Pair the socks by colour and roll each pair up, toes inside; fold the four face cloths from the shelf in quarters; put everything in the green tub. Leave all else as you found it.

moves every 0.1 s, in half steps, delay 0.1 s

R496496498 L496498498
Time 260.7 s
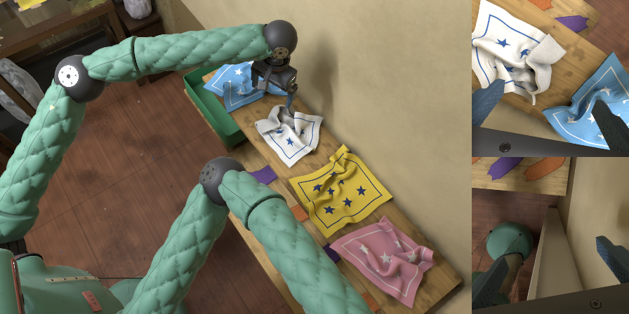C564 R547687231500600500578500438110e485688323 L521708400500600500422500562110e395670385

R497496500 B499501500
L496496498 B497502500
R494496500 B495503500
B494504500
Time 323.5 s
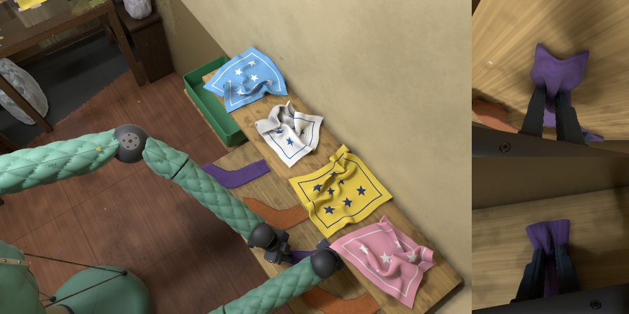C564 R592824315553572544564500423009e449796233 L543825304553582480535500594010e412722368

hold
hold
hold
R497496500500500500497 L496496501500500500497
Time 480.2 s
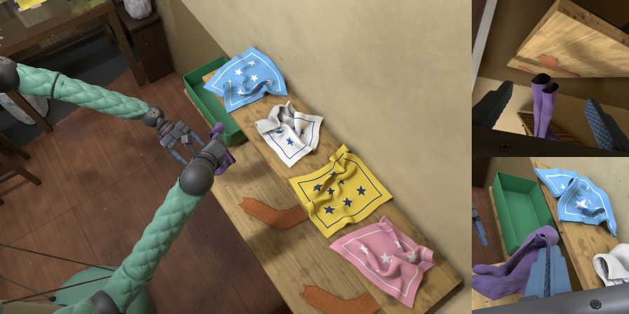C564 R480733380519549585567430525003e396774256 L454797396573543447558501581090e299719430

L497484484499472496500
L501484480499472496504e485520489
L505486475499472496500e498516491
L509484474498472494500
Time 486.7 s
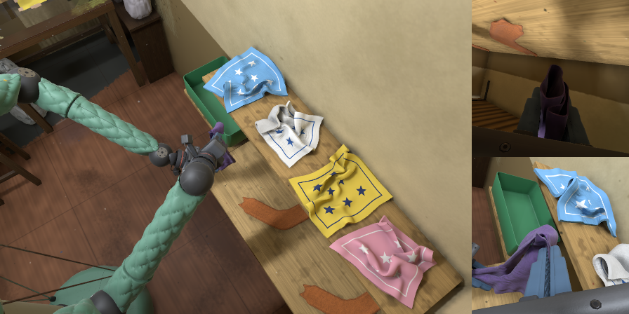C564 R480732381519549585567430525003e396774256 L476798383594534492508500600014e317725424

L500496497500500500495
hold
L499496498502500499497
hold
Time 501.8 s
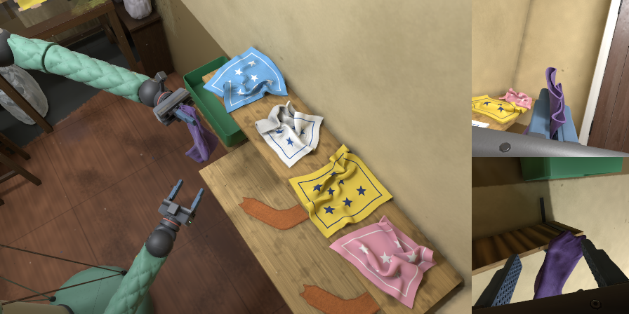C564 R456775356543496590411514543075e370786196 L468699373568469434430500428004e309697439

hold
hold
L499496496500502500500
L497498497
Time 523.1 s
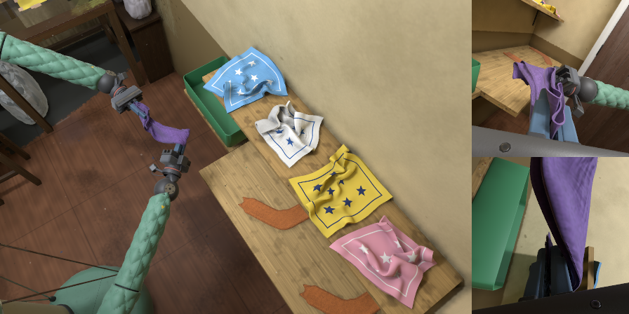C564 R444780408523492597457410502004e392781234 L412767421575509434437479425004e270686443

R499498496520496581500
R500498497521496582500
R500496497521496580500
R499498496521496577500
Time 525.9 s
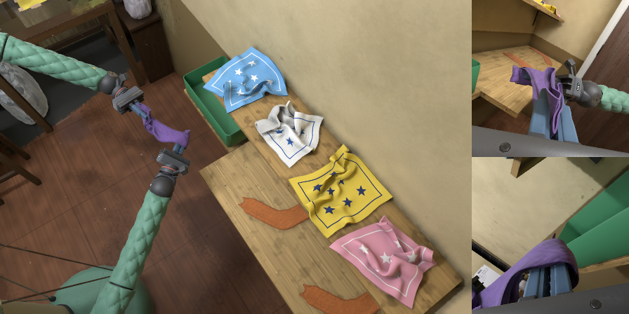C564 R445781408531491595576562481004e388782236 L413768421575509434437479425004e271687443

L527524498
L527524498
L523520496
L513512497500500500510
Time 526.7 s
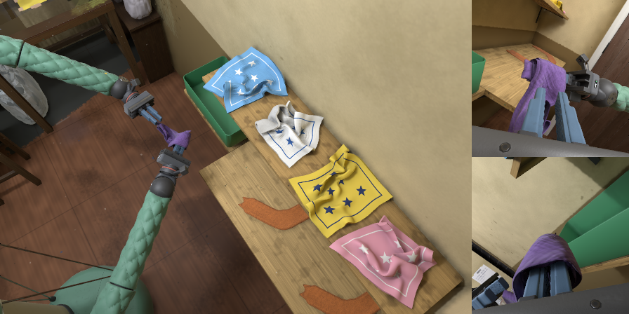C564 R445781408531491595577561480004e388782236 L421776421575509434437479425013e280693442

hold
hold
hold
L500496497500500500513
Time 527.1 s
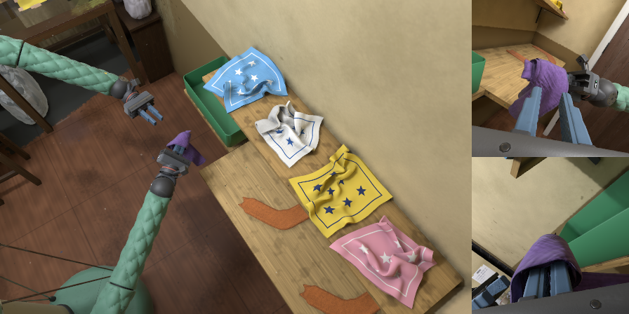C564 R445781408531491595577561480004e388782236 L421776421575509434437479426027e280693442

hold
L499496496500498500504
L496492498500496503500e507494502
L493488501498494510504
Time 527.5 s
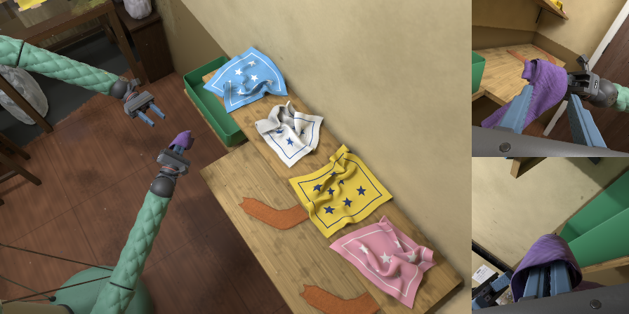C564 R445781408531491595577561480004e388782236 L421776421575509434437479425044e280693442

L490480504496492517500
L484478503493488522504
L480472507492484525500
L478472505492482528504
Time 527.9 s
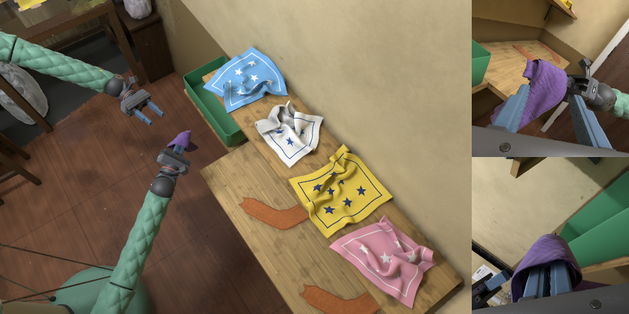C564 R445781408531491595577561480004e388782235 L419773422578515439445470422052e275687443

L480470507492484528500
L483474504492486525504
L487480503494490518500
L491484502496492514500
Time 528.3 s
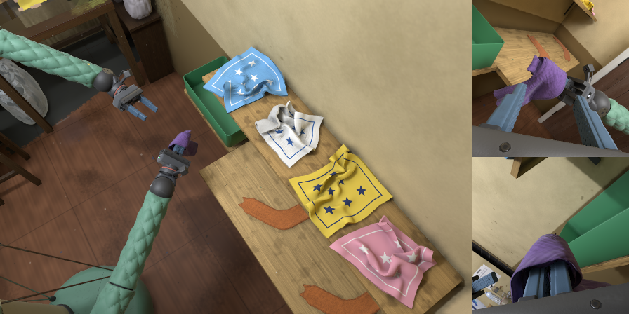C564 R445781408531491595577561480004e388782235 L415768424580527447461456419060e268678444

hold
hold
hold
hold
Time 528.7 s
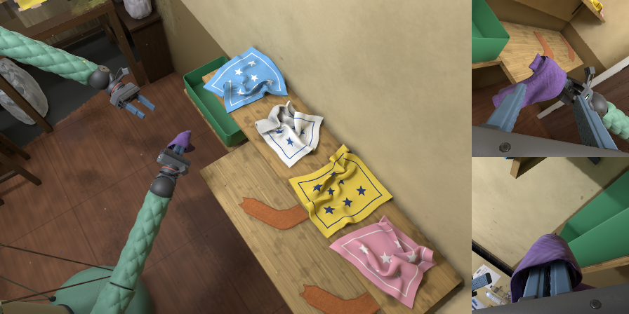C564 R445781408531491595577561480004e388782236 L414766424580531449467453419060e266675444

hold
hold
hold
R500494497501500504500 L497494497
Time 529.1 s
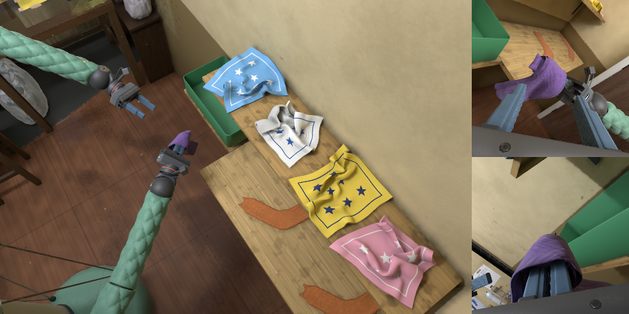C564 R445781408531491595577561480004e388782236 L414766424580531449467453419060e266675444

R500492497504500510500 L499492496500498503500
R499488496507500520500 L499490496
R500486494512498529500 L499488496500498503503
R502482493516496539500 L499484496497496503500
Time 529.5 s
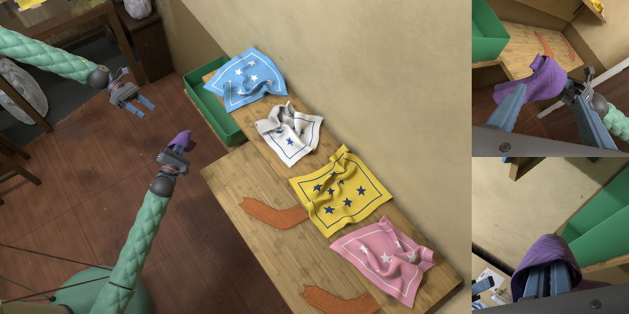C564 R445780408532491594572567482004e387782236 L414765424580532450468452418060e266674444

R502480493518494545500 L500482494498496504500
R501476492519494550500 L499480493498496504500
R502474493522494553500 L499476493498494504500
R502474493523494554500 L499474493498494504500
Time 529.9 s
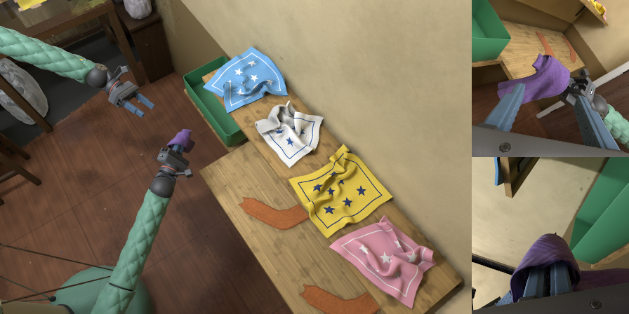C564 R445776407532490594548588494004e388782235 L414762424581533451471450418063e264672444

R502476493522494553500 L499474493497494505500
R501476492520494551500 L500474494497494505503e505484503
R502476493519492550500 L499474493497494505500e505484503
R502476493521492548500 L500472494497494505500e505484503
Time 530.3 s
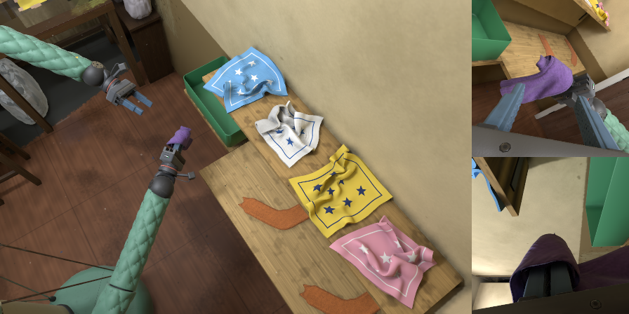C564 R446772406532487594511599510004e388782234 L413758423582535455477447418063e262669445

R505474493519494547500 L499474493498494507500
R503472492519492550500 L501472492497494505500
R502470493523490554500 L499472493498492504500
R502470493524490556500 L499474493498494504500
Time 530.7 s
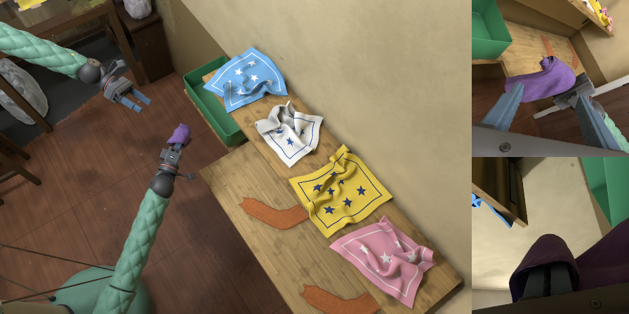C564 R447767405532486594474594523004e389782233 L414753422582538458483444419066e261665445

R502470493521490555500 L499476493497494505503
R500470494520490554500 L500478494497494505500
R500470494519492550500 L500480494498496504500
R500474494518492542500 L499482496500496503500
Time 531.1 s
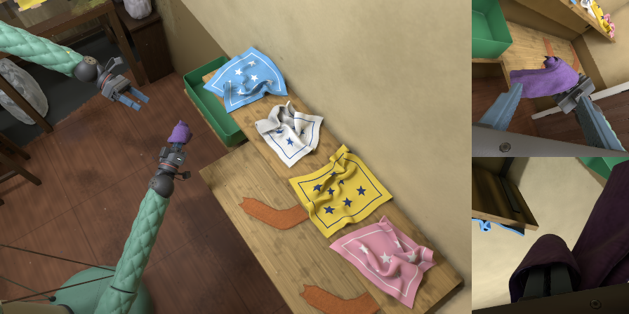C564 R447762405531483594439572533004e390782233 L414748421583540461489442419069e259661445

R499480496516494537500 L499486496500496503500
R502484493511494528500 L500490494
R499488496507496518500 L500490494
R499490496
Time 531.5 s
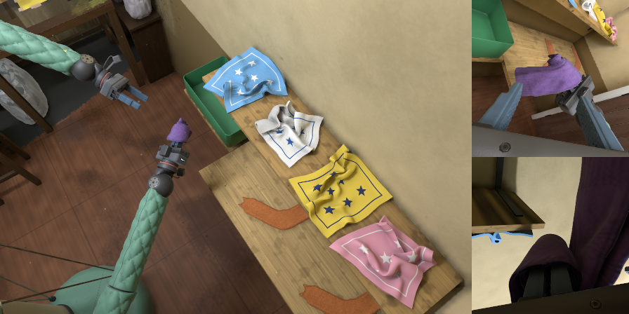C564 R448758404531482593420548536004e389782233 L414746421583541462492442419069e259659445

hold
hold
hold
hold
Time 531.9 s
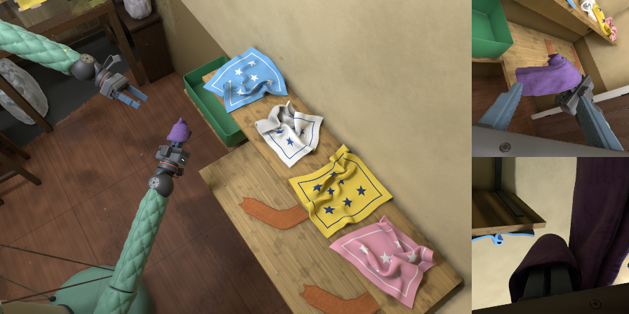C564 R448758404531481593419546536004e390782233 L414745421583541462492442419069e259659445

hold
R497494497
hold
hold
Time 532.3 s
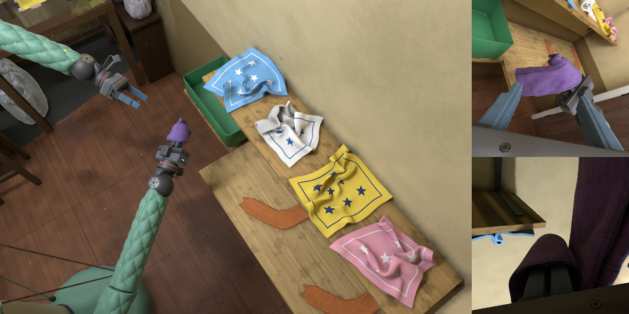C564 R448758404531481593419546536004e390782233 L414746421583541462492442419069e259659445

R499494496
hold
hold
hold
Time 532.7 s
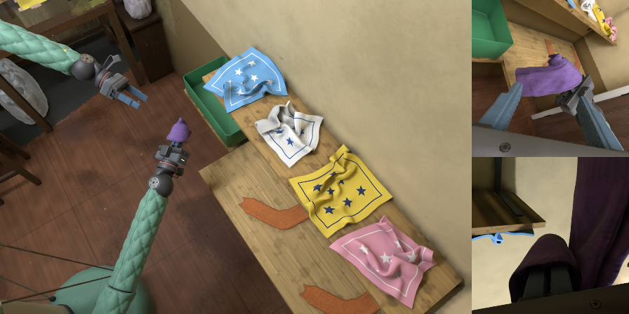C564 R448758404531481593419546536004e389782233 L414746421583541462492442419069e259659445

hold
hold
R500496497501498507500
R500498497502496514500e454504532
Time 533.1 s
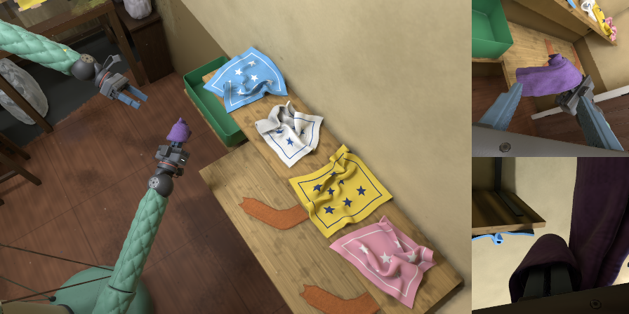C564 R448758404531481593419546536004e389782233 L414746421583541462492442419069e259659445

R500504497507494526500e455502534
R505508496510494536500
R509514495512492548500
R513514494514490556500
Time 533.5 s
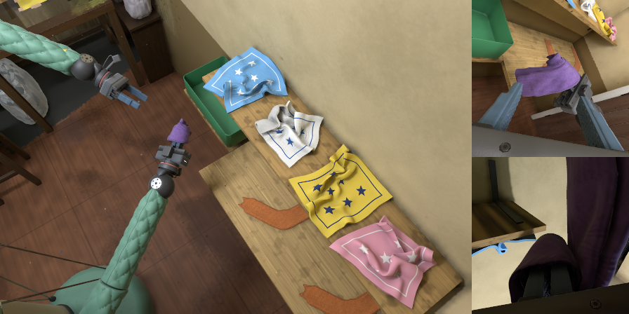C564 R448760404531483594410525534004e377783239 L413746421583541462492442419069e259659445

R515516493517490562500
R512518492516492565500
R513518494516492565500e490496522
R513518494516492565500e513498509
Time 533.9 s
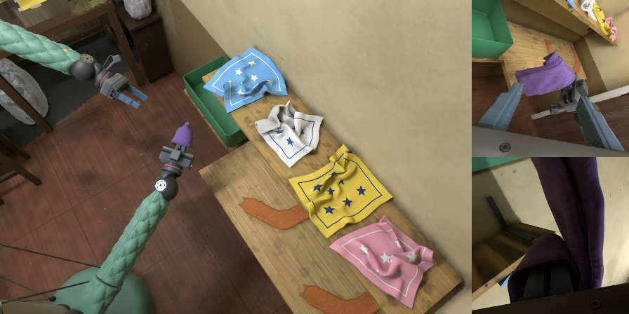C564 R451763403531486594405485529004e370783242 L414746421583541462492442419069e259659445

R516516491515492561500e515498508
R515514493516492558500e509496513
R513510494516494555500e509494513
R512510495516496555500e509496513
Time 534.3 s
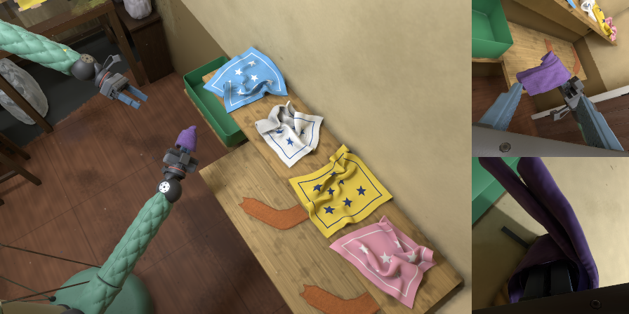C564 R455768402531489594423438518004e371783243 L414745421583541462492442419069e259659445

R512510495514496556500e509496513
R512510495516494558500e512496514
R512508495516494558500e510496515
R509506495513496542500
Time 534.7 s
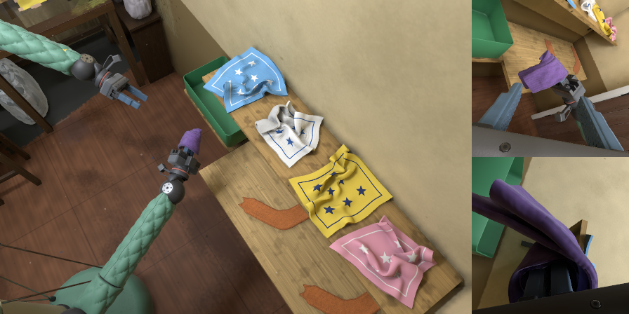C564 R457770402531491594450414508004e371783243 L414745421583541462492442419069e259659445

R505502496506500519500
R500498497501500504500
hold
hold
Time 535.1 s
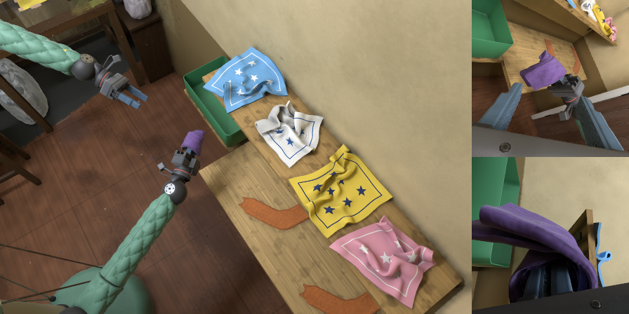C564 R458772402532492594467406503004e371783244 L414746421583541462492442419069e259659445

hold
hold
hold
hold
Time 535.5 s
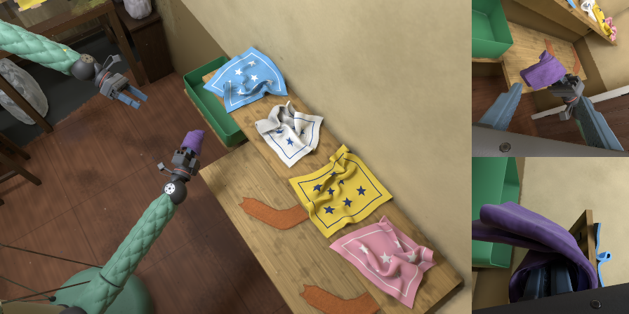C564 R458772402532492595467406503004e371783244 L414746421583541462492442419069e259659445

hold
R499496496501502502500
R500498494
R502498493503502503500
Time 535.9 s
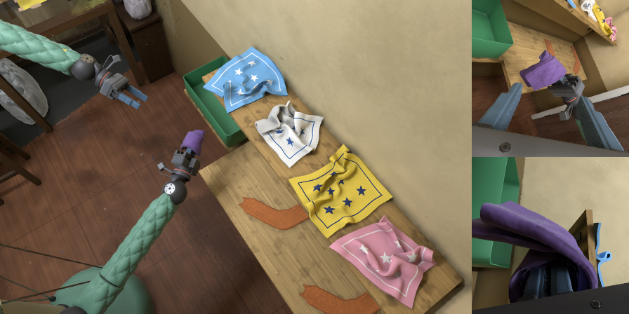C564 R458772402532492594467406503004e370783244 L414746421583541462492442419069e259659445

R503498492505504506500
R502500490508504509500e508498503
R504502489509506511500e513498500
R506500489509506513500e504498505
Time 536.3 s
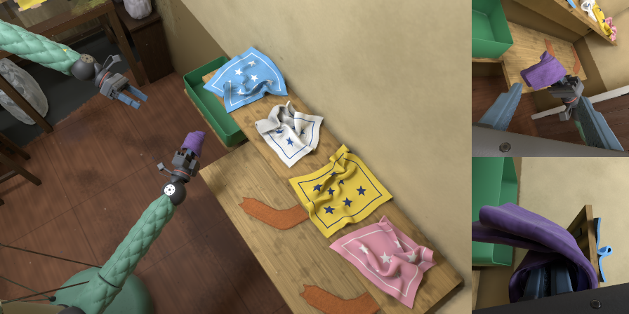C564 R459772400535490593472404500004e370783243 L414746421583541462492442419069e259659445

R506498489509506516500e499498508
R505496490513504521500e496498514
R505498490514504525500e504498507
R505498493515504529500e518498500
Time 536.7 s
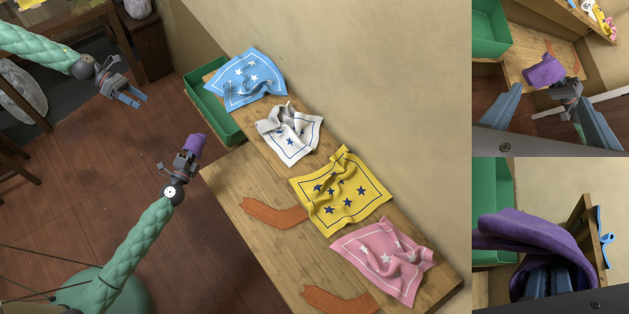C564 R460773399539488591482402495004e370783242 L414746421583541462492442419069e259659445

R508498493516504534500e529498496
R508500493516504537500e527496498
R508504493514504538500e524496500
R509508492513506539500
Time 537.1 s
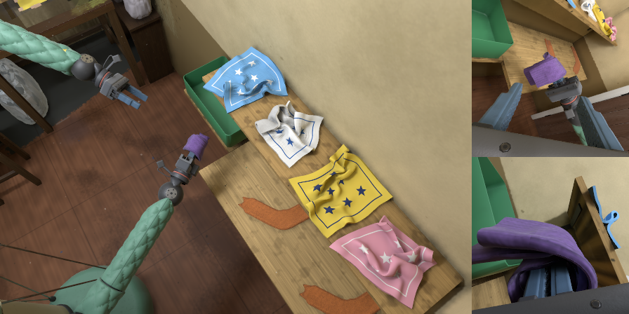C564 R462774398546488588508402483004e375783238 L414746421583541462492442419069e259659445

R508510493511506538500
R508514493509506535500e518496506
R510518494506506534500e517496507
R512522492503508537500e512496511
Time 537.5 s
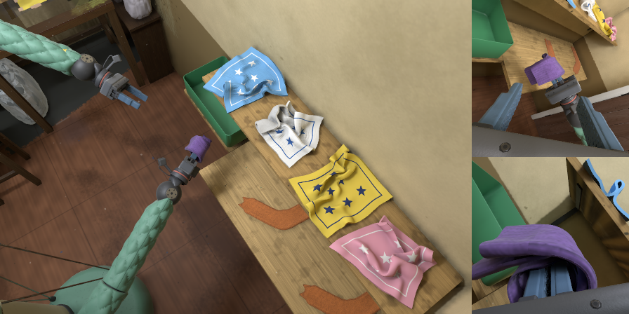C564 R463776397551494586530408475004e377783237 L414746421583541462492442419069e259659445

R512524492502508536500e509496513
R509526492500508537500e507496515
R505526493499508535500e506496516
R502524496498506531500e512496514
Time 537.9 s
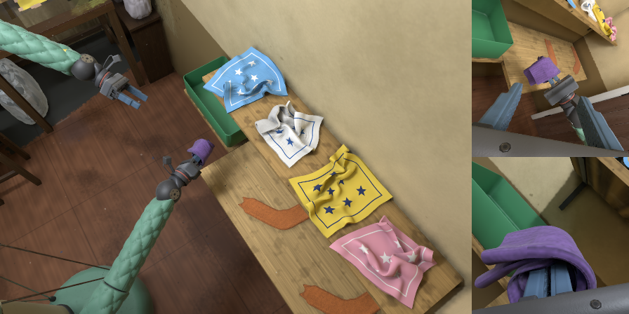C564 R466783396556509582554421471004e379783237 L414746421583541462492442419069e259659445

R499522496497504527500e518496511
R499516496497502521500e518496508
R499508496499502514500e515496508
Re511496509
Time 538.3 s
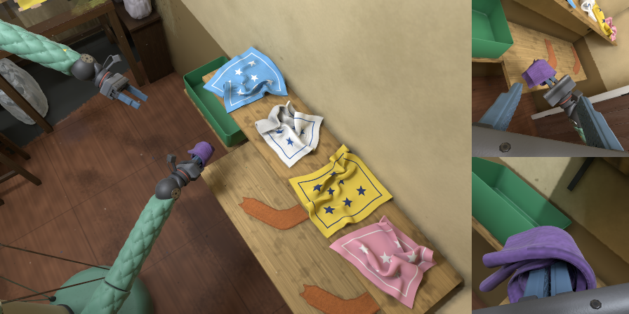C564 R466787396556519580565430471004e380783237 L414746421583541462492442419069e259659445

hold
hold
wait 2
R500500497
hold
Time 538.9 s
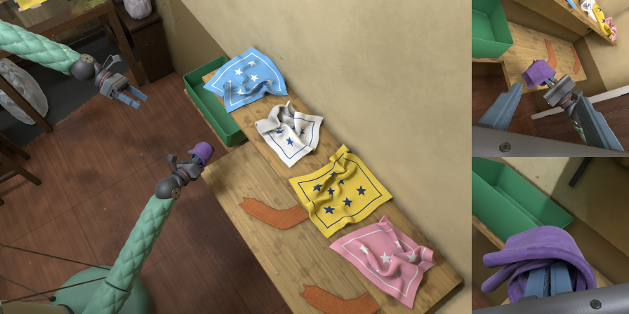C564 R466788396556521580567432471004e381783237 L414746421583541462492442419069e259659445

hold
hold
hold
hold
